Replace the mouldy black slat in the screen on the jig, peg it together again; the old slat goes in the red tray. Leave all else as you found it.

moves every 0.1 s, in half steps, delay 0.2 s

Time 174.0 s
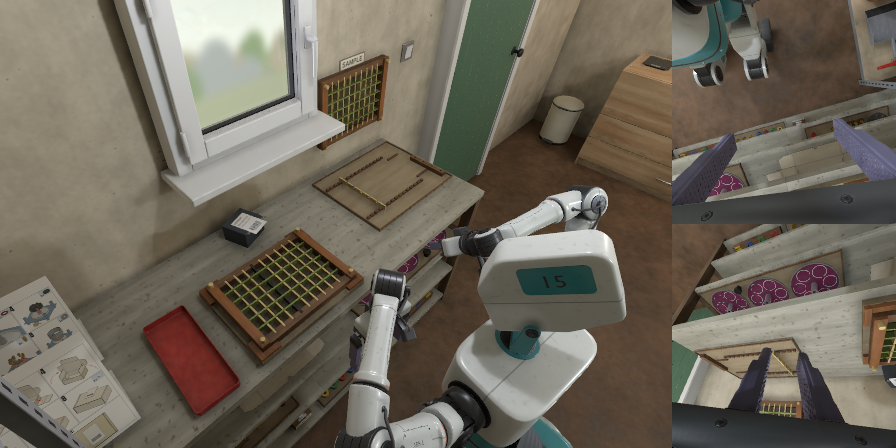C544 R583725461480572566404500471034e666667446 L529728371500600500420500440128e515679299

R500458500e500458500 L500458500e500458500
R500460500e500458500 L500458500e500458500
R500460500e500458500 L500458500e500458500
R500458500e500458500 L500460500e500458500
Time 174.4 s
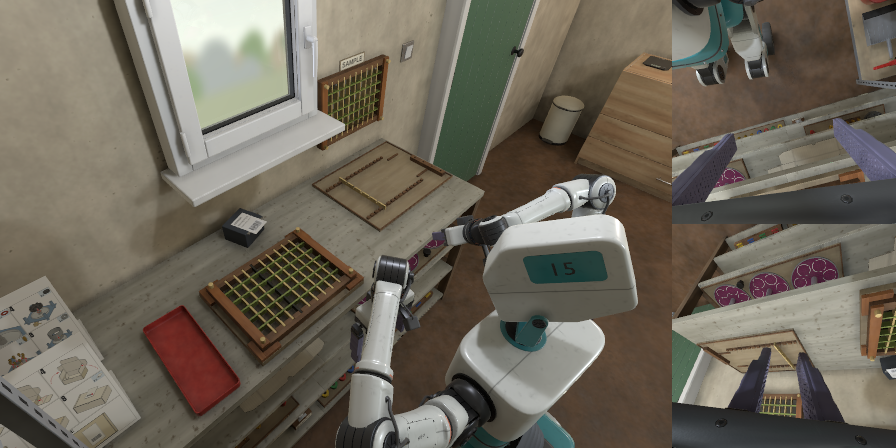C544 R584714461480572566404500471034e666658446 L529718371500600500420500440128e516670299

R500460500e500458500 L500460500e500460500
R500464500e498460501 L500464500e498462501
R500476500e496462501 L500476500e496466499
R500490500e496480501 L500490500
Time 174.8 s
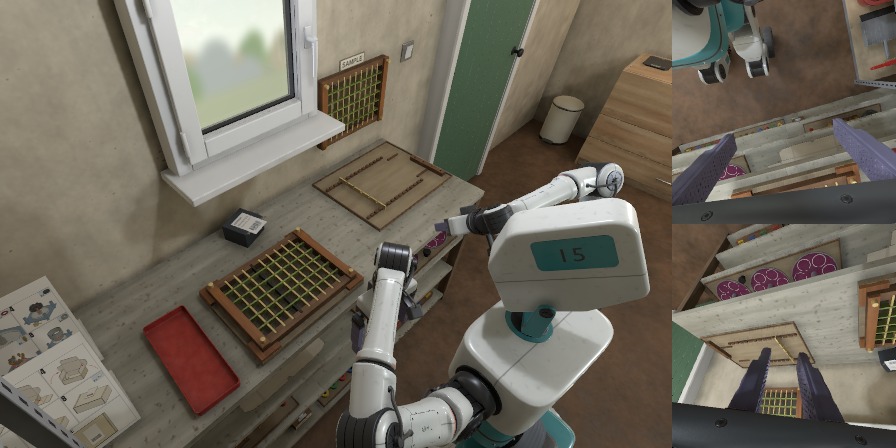C544 R584706461480572566404500471034e666648446 L529710371500600500420500440128e516660299

hold
L500500500
hold
hold
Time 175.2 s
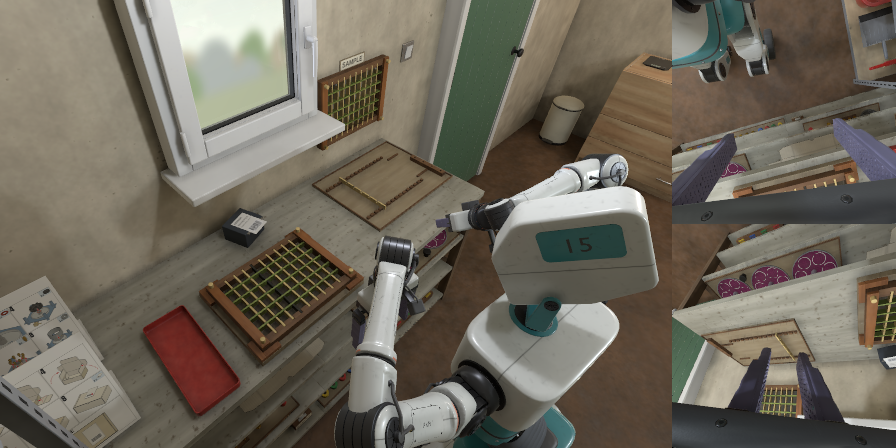C544 R584702461480572566404500471034e665643446 L529706371500600500420500440128e515656299

hold
B504500507
B511500518
B520501531
R496502501 B528501542
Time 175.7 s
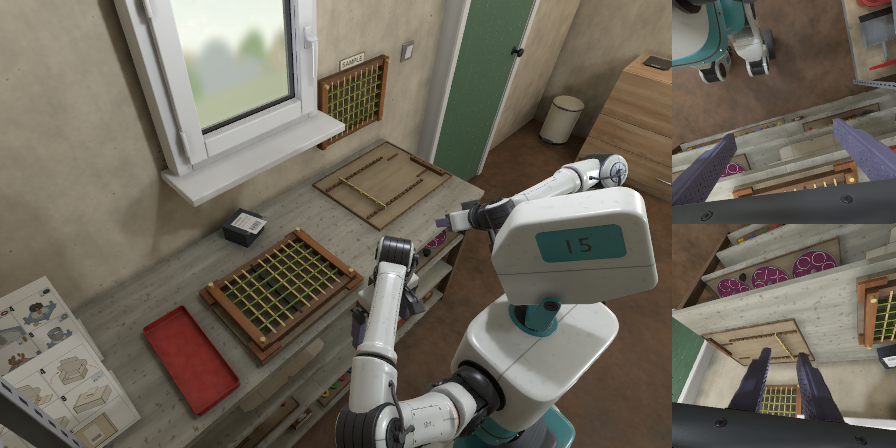C544 R583702461479572566405500470034e665644447 L529705370500600500420500439128e515656299

B534501552
B538502561
R498500501 L499500498 B542503567
B546503572
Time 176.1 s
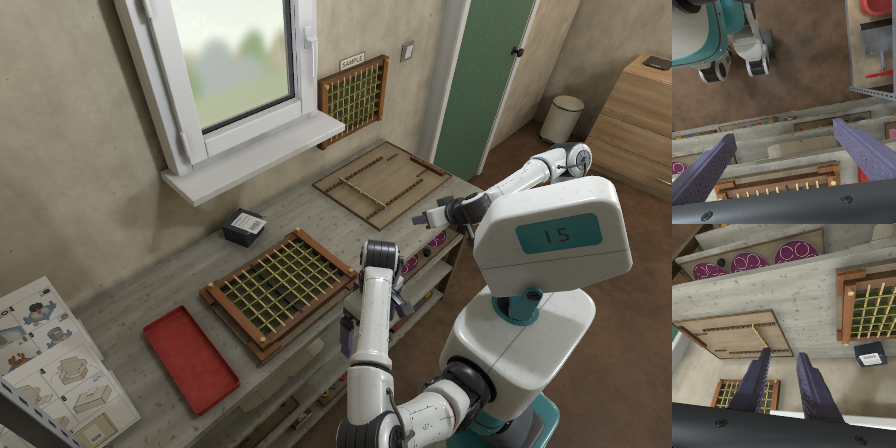C544 R562702464471572563409500458034e645644460 L521705368500600500429500430128e516656295

R497500499 B547503574
B547503574
B545503572
B543503567
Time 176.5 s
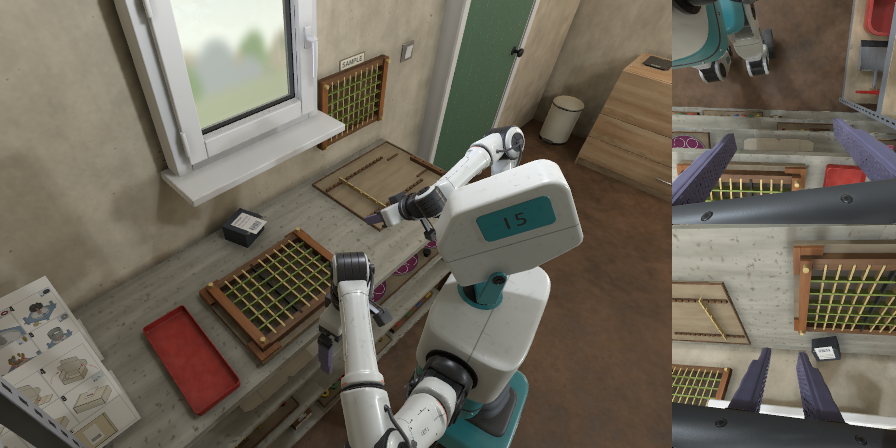C544 R526702463458572555420500440034e608644478 L507705360500600500446500416128e518656288

B538503560
B533502552
B527501543
B520500531
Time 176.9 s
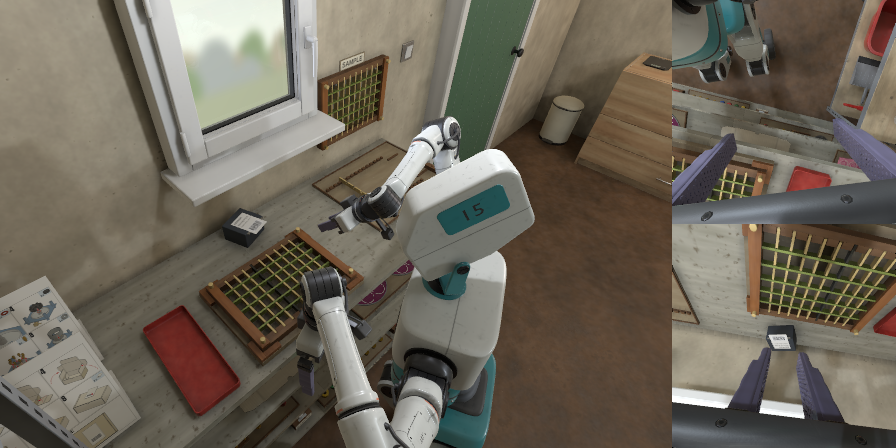C544 R496702456449572546433500426034e570643486 L496705351500600500462500407128e521656281

R503500501 B511500519
R503498501501500502500
R504498501 L503498501
hold
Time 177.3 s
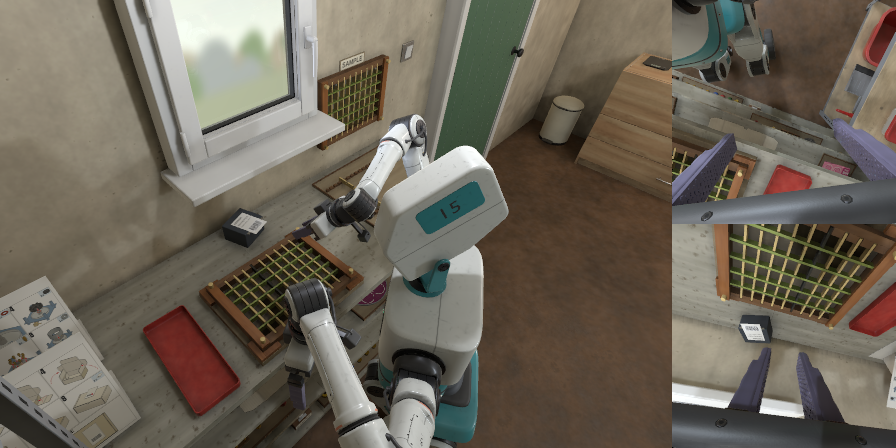C544 R478702449444573540442500418034e551643487 L490706344500600500473500404128e523656279

R499500503
hold
hold
hold
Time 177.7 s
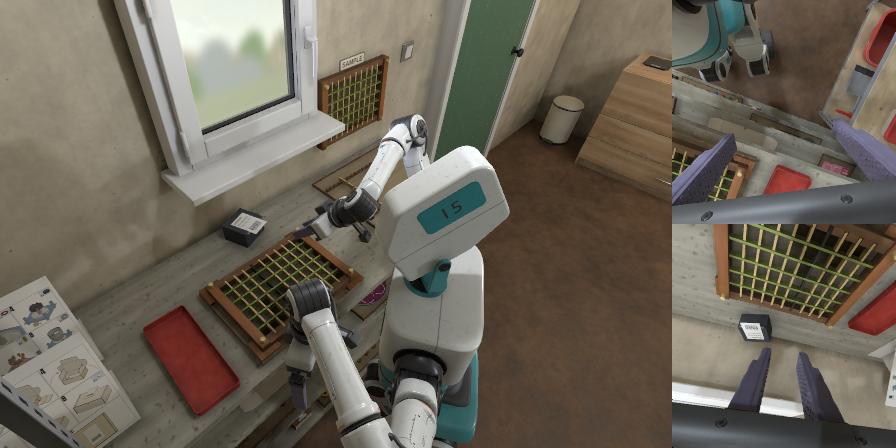C544 R478702448443572540443500418034e551643487 L491705344500600500474500403128e523656279

hold
L499500498500498500500
L498500494503496501500
L496498489504492501500
L493498486506490500500e514510487
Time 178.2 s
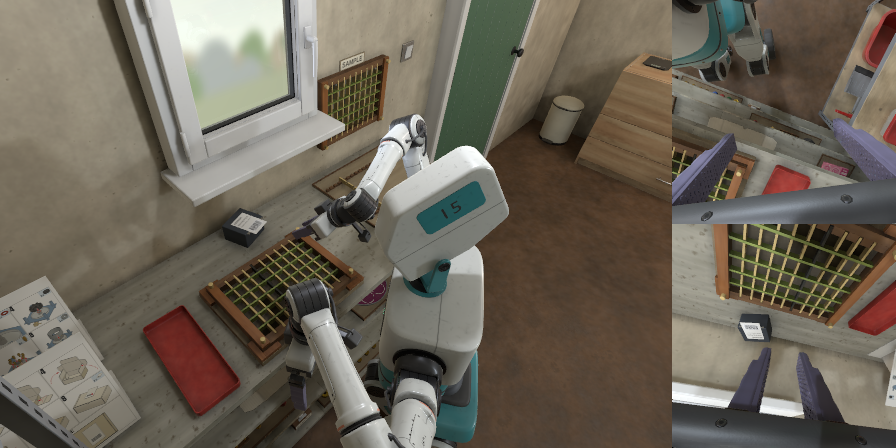C544 R478702449443572540443500418034e551644488 L490705344500600500475500403128e523656279

L492498484507486502500e520510485
L493498481507484502500e521516480
L492500477509482501500e519522476
L490502476513480500500e521528474
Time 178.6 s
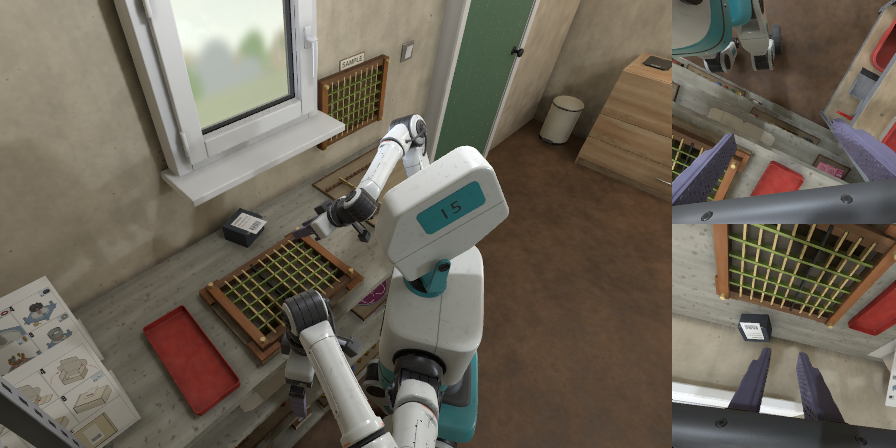C544 R478702449443572540443500418034e551644488 L489705341499600505482504402128e526659276

L491504474515480499500e522532471
L491504474515478499500e522536471
L491506475516478499500e518540473
L490510478518478498500e515548471
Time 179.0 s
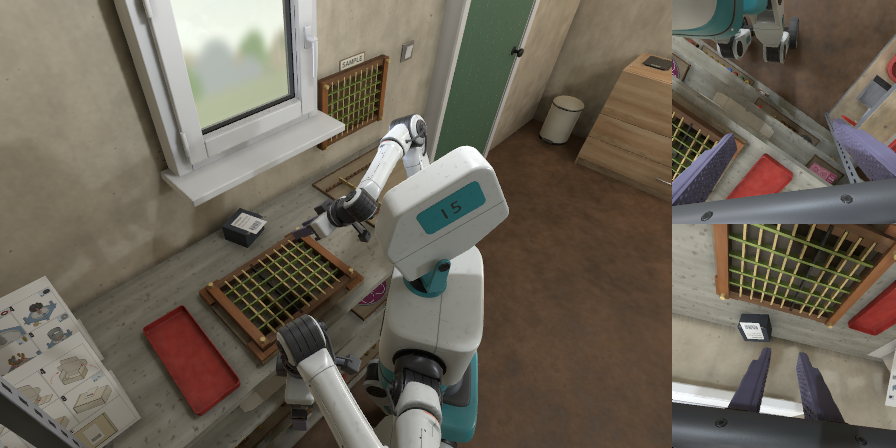C544 R478702448443572540443500418034e551644488 L487705335498599515499515401128e531665270

L489514481518478496500e512550473
L488516485519480493500e507552477
L489518491521482493500e501556478
L489522498521486493500e495560480
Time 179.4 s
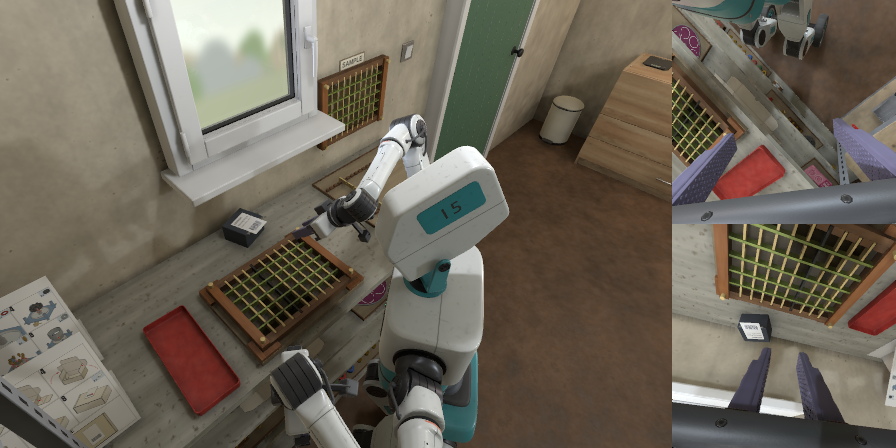C544 R478702448443572540443500418034e551644488 L485708330496596529516529406128e534676263

L489524506520488491500e488558485
L489524512518490490500e480556490
L490522520517492488500e471554495
L491522529515496488500e463556498
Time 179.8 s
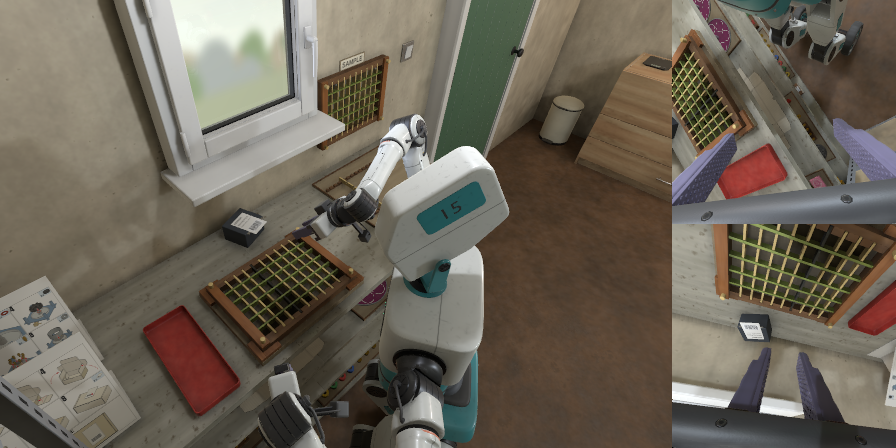C544 R478702448443572540443500418034e551644488 L482713331498590545529543414128e533689259

L491522535513500489500e454548503
L492520543511502488500
L494518549506504487500e444534515
Re498498501 L494516551502506489500e440524521
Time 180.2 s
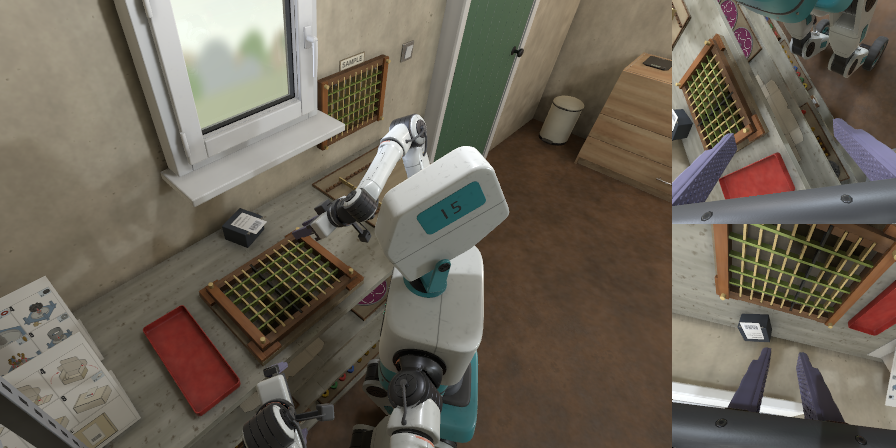C544 R478702448443572540443500418034e551644488 L480717338505584554534550420128e525701259

Re498504501 L497514552499506492500e443512524
Re502504499 L501510557495506493500e440502529
Re501500497 L502512554492508494500e441492531
L504510547489508498500e448484533
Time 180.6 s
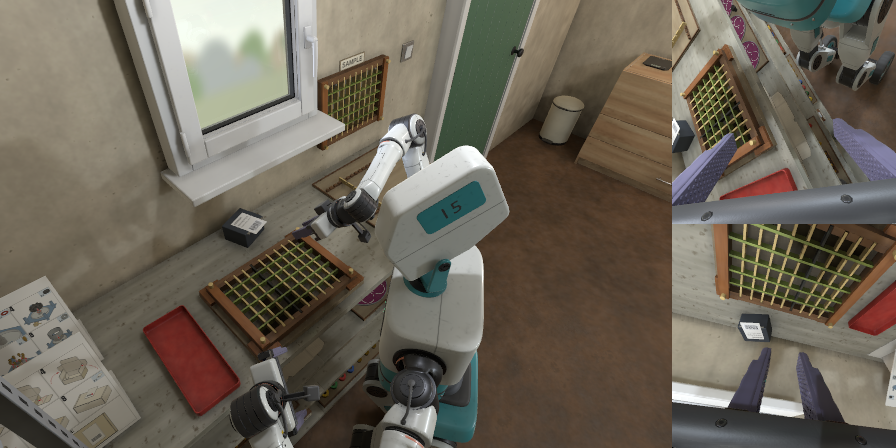C544 R478702448443572540443500418034e551643488 L479721347513582556535548420128e512706263

L504510543487506498500e454474533
L506512540483504500500e457466534
L504510535482504502500e461462535
L501510527480502505500e469454534
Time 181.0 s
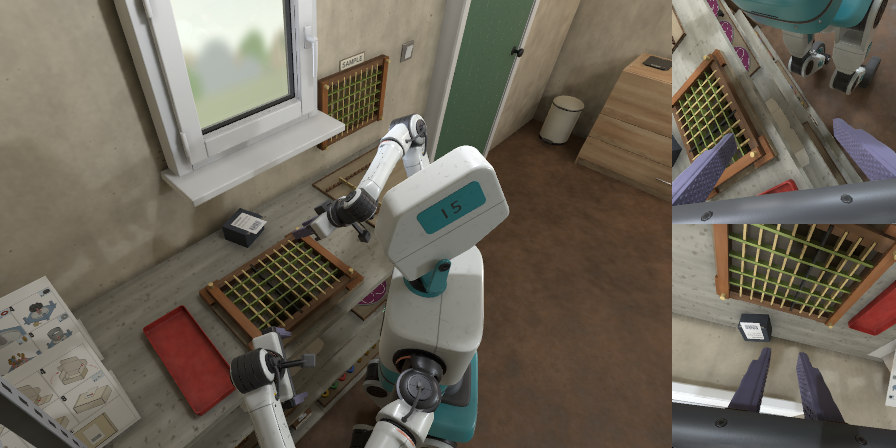C544 R478702448443572540443500418034e551643487 L480723360519587546532538413128e500703270

L500510519479500505500e477450531
L499510515479498507500e481454530
L495508510479496507500e486452528
L493508505479496507500e493448528
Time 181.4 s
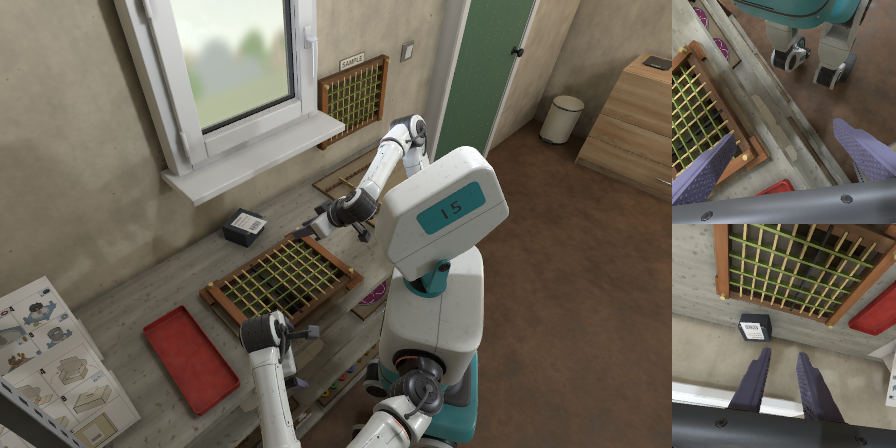C544 R478702448443572540443500418034e551644487 L480726365517594530530524408128e492693278

L492506501480496509500e498452524
L492504496482494510500e501458521
L492504494484494510500e504460518
L491502493486494509500e504464518
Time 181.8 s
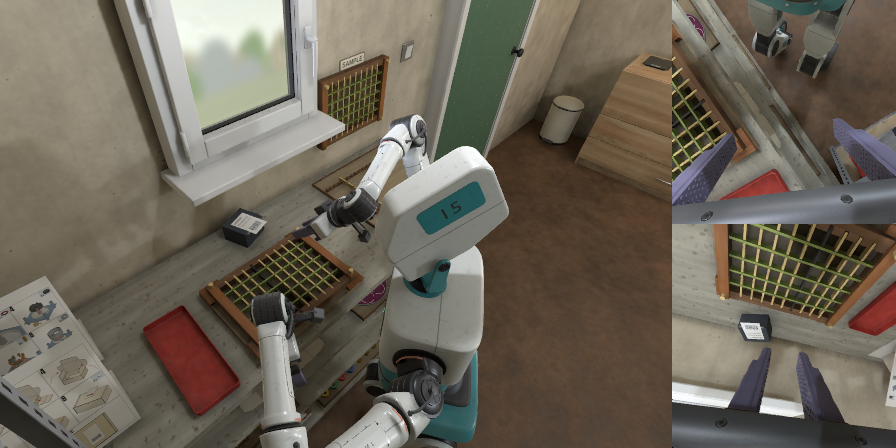C544 R478702449443572540443500418034e551644487 L479727366510598515532511406128e490682285

L490502491486494509500e505468515
L491500493487494506500e505472515
L494500494491496505500e506478511
L494500494493496505500e506484506
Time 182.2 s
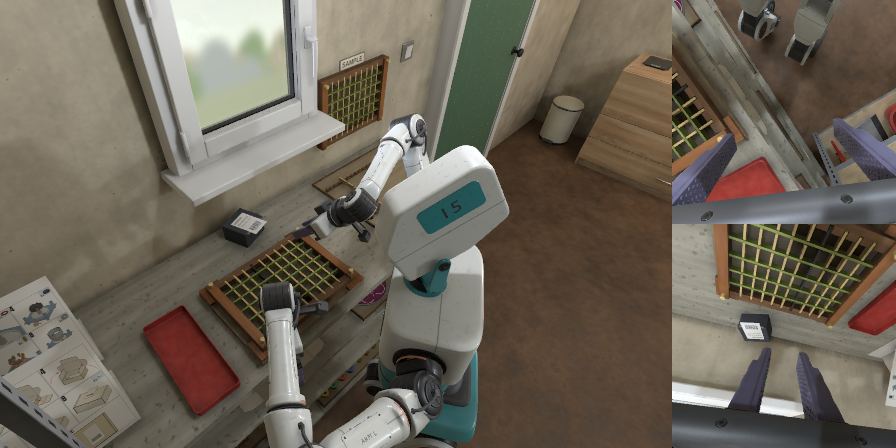C544 R478702448443572540443500418034e551643487 L477728364503600504536503407128e491674288

Le504490505
L497498499
hold
hold
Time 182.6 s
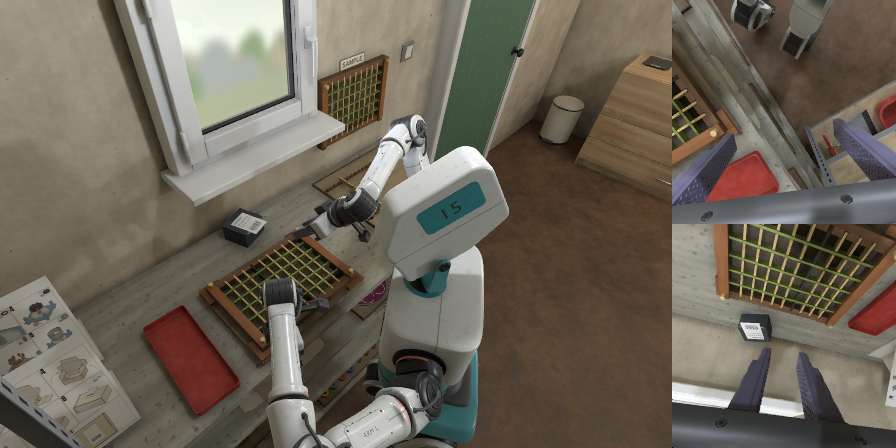C544 R478702449443572540443500418034e551644488 L476728363500600500538500408128e492670290

R500514500
R500532500
R503560501500504500500
R506582504499510498500
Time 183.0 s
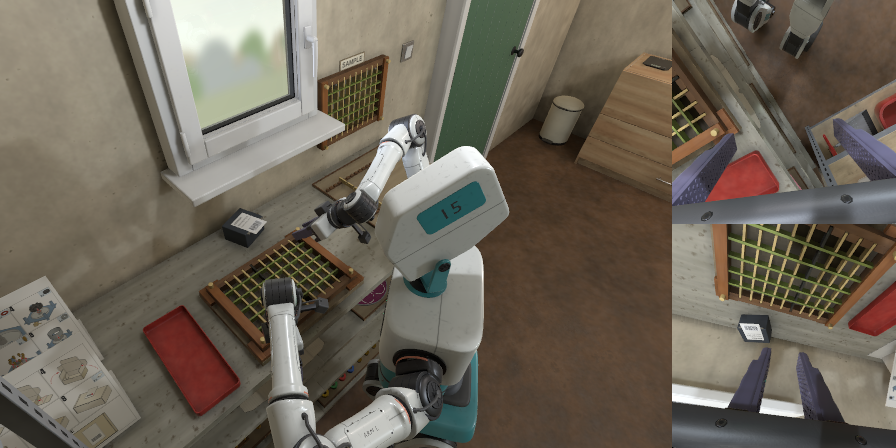C544 R478704448443572540443500418034e551644488 L475728363500600500538500408128e492670290

R511598507497520497500e457504473
R517602511496530495500e448506459
R524600515494544494500e437512454
R530594519491558493500e434520455 L500504500498500501460
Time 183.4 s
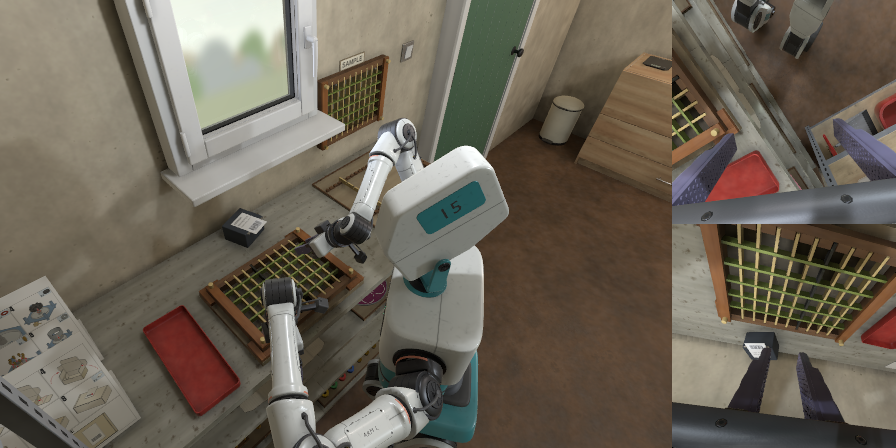C544 R479720450447573544436500423034e544645484 L475728363500600500538500408128e492670290

R537576521489566493500e443524465 L500516500500498500460
R538560519488570496500e457526479 L497532503500496500460
R538544517489570498500e470524493 L489556512500488500460
R538534517487568498500e479522507 L483574523500478500460
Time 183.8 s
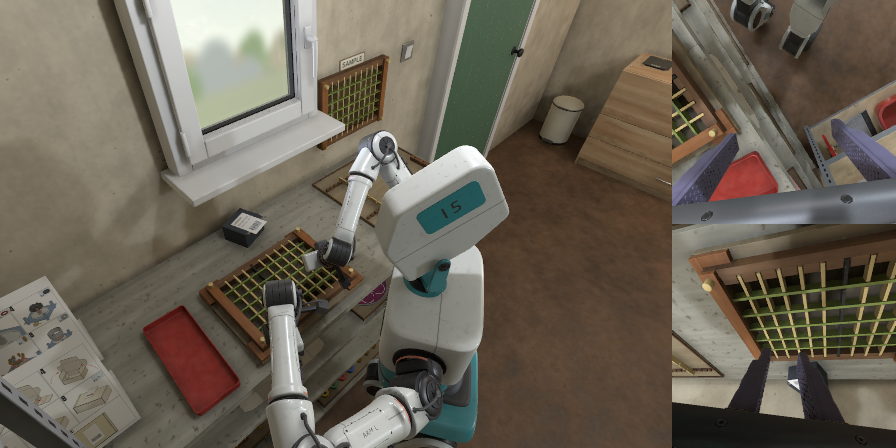C544 R486742454476579557407500462034e530649475 L475730363500600500539500408112e492670290

R537526515485568499500e489518518 L475566532500470500462
R536520513485570501500 L473548537501466502500
R536514511488570502500 L471534540501464502500
R533510510489568504500 L469526540501462502500
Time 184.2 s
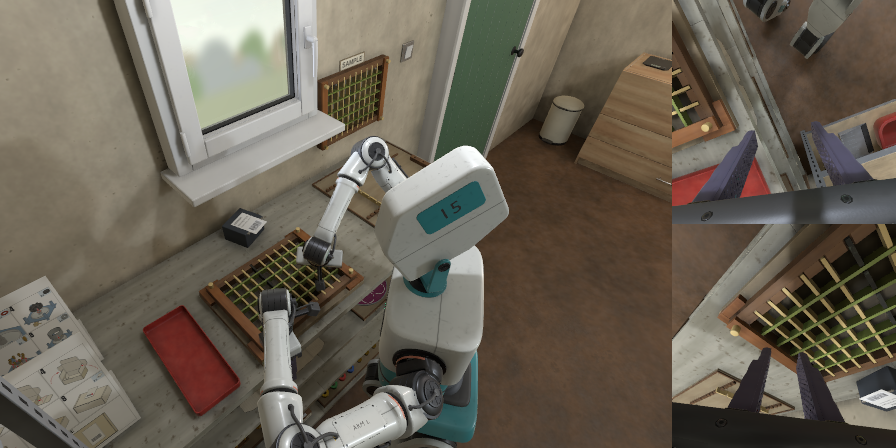C544 R495749457508584553401500515034e525654475 L471744369500600500555499417061e487673294

R532506508489568506500e517520555 L469520538501462502500
R530504508490570508500e522524564 L471514538503462501500
R529504509491570510500e531528570 L471508540502464499500
R528504507493568511500e539526569 L471506538500464500500
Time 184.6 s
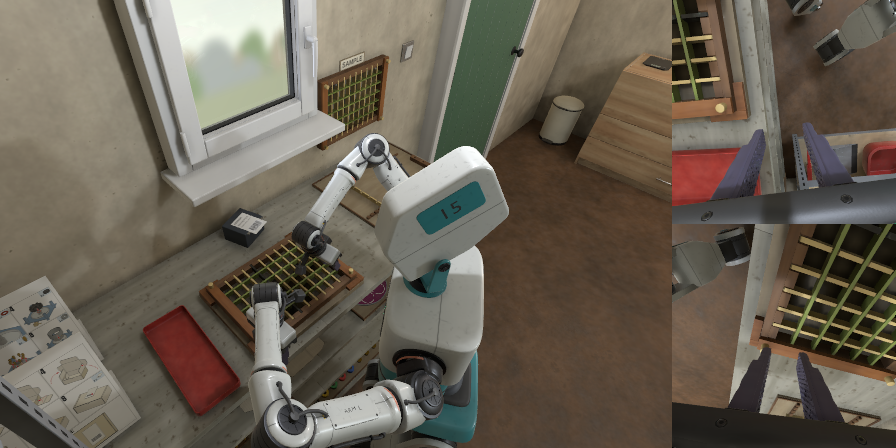C544 R502751460529589535423500564034e527658485 L464750377500600499577500436050e482672304

R528502507495568510500e545530569 L469506540501462502500
R524502509495570510500e550538570 L471504540501462502500
R522506509498570511500e557540567 L471502538500464500500
R523506511498570511500e561542561 L469500538501464502500
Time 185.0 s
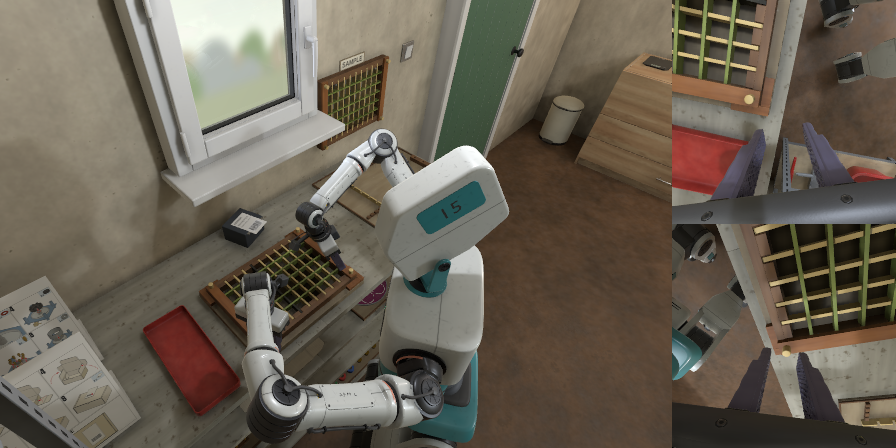C544 R508752461534593512466500594034e535664500 L457751386500600500592500461050e478671314

R523506511500568513500e568538555 L471500538501462502500
R521510512502568512500e568542549 L471500538501462502500
R521512512504570511500e565546541 L471500538501464502500
R519516512505568509500e564548537 L469500538500464500500
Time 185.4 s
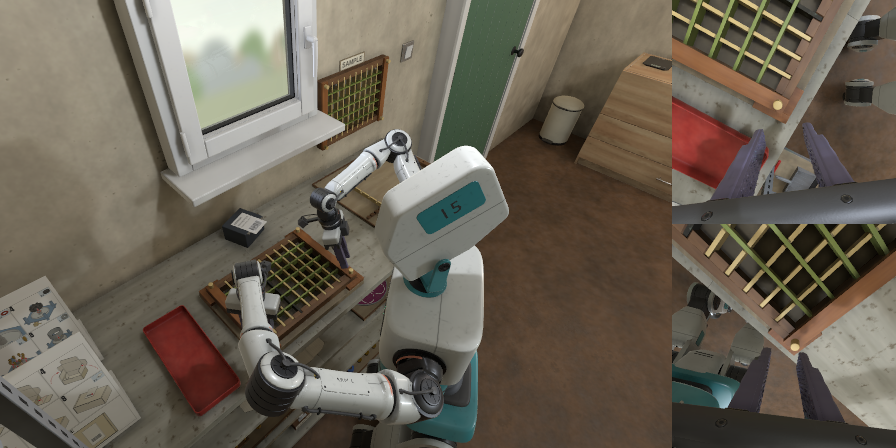C544 R513753464527596494519500598034e549673515 L451751394500600499599500489050e476671324

R517520511505558509500e553540526 L469502538500464500500
R512524511506546506500e540530518 L471504538501464502500
R509522507503530503500e525524510 L471504538501462502500
R506520504503516501500e511518507 L469504538501462502500
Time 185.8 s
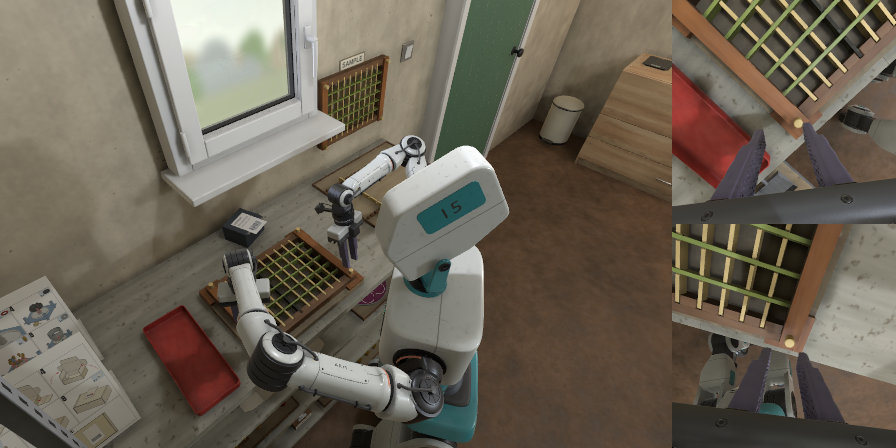C544 R517757467515598488562501578034e563683523 L444752403500600499598500517050e475672335

R501512502e501512504 L469506540503464501500
Re499508503 L471508540503464501500
R500500500 L471510538501462502500
L471514538500464500500
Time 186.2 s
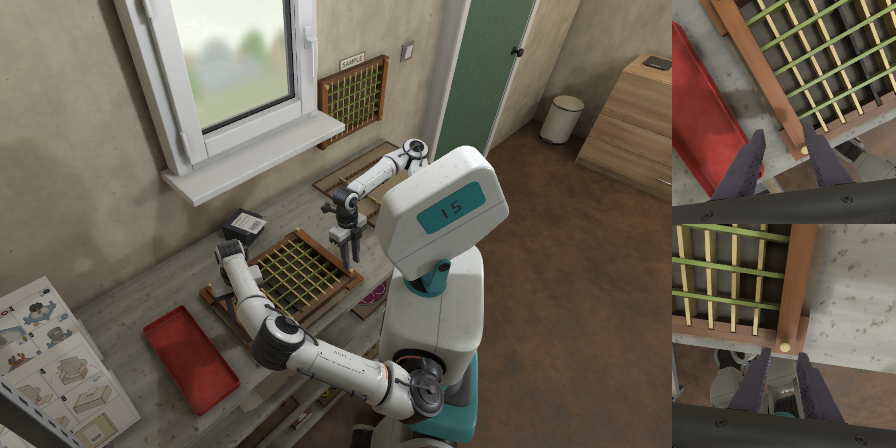C544 R518761467512599488571500571034e567687525 L437753412500600500589500545050e475675346

L473520533500470500500
L479524526501474502500
L487524517501482502500
L493520509
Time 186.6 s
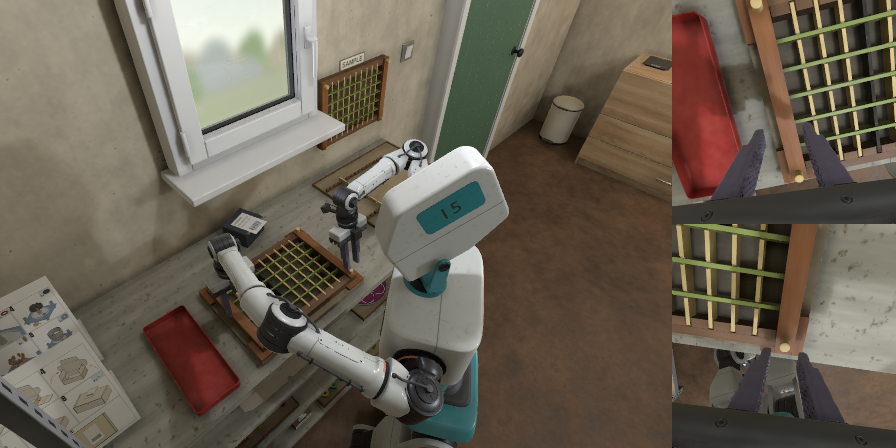C544 R518761467512599488570500571034e567688525 L431757419500600499575500566050e475682358

L495512504501498502500
hold
L500500500500500500500
hold
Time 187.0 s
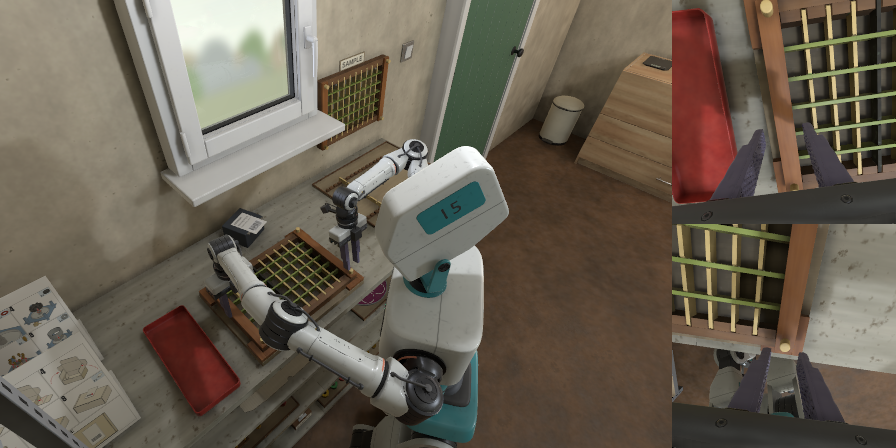C544 R518761467512599488570500571034e567687525 L430760421500600500570500571050e475685362

hold
R500510500 L500508500
R499522503500502500500 L502518499
R499532503 L502534499
R498538501 L501544502
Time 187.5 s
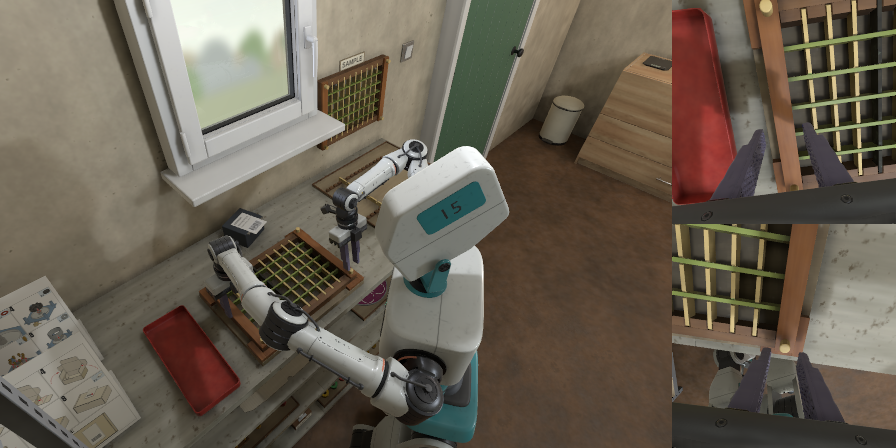C544 R518761467512599488570500571034e566688525 L430761421500600500571500571050e475686362

R500532500 L501544502
R500520500500500500465 L500538500
R500508500 L500528500
R500502500 L500516500
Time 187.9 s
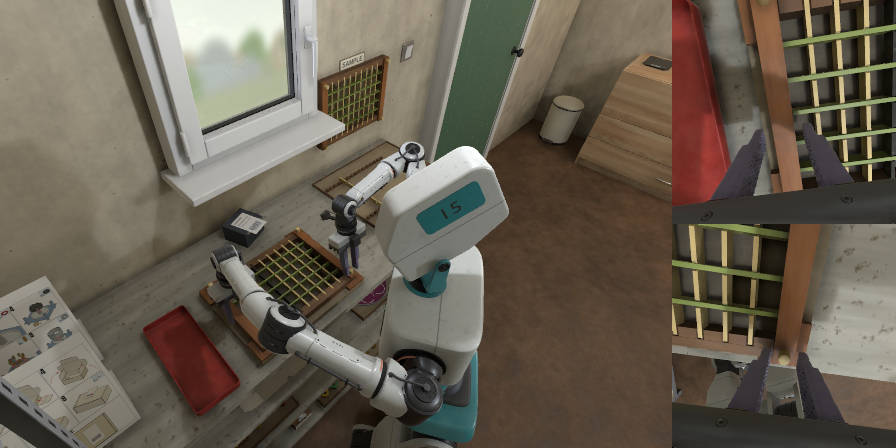C544 R518769468512598488571500570034e565690525 L430770421500600500571500571050e474690362

L500506500
hold
hold
L500500500500500500460
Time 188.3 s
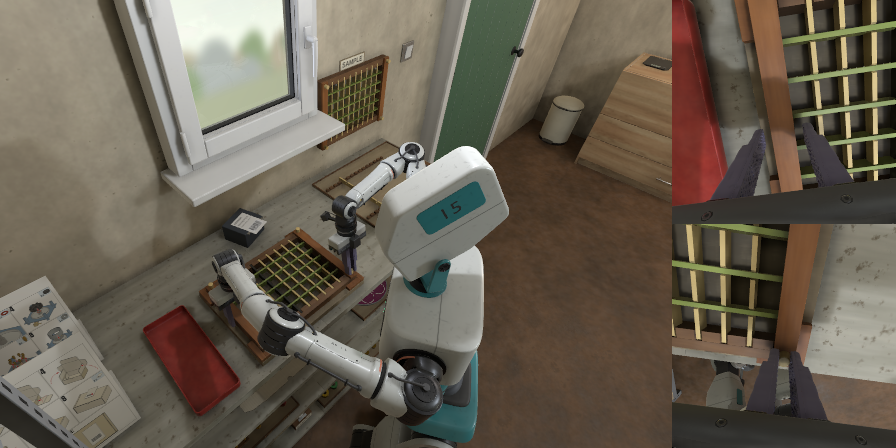C544 R518770468512598488571500570014e565690525 L430773421500600500571500571050e474692362

L500500500500500500460
L500500500500500500460
L500500500500500500460
L500500500500500500471
hold
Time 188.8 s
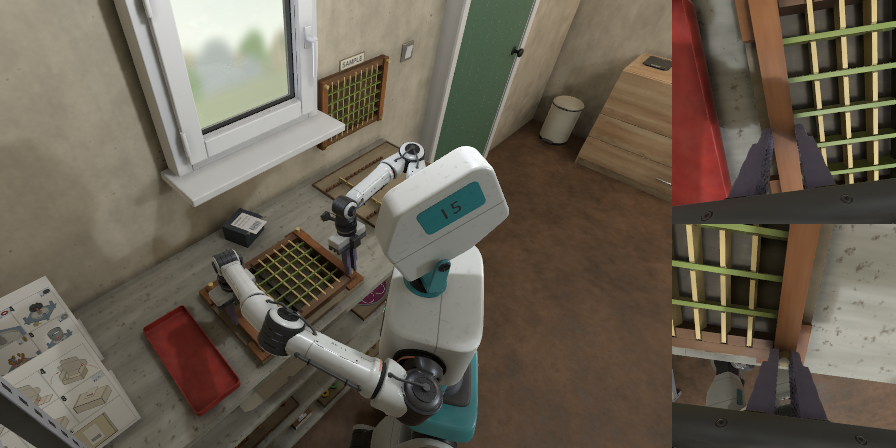C544 R518770468512598488571500570014e565690525 L430773421500600500571500571029e474692362

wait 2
R500494500 L500498500
R500486500 L500496500
R500478500 L500490500
R500472500 L500486500
R500466500 L500482500
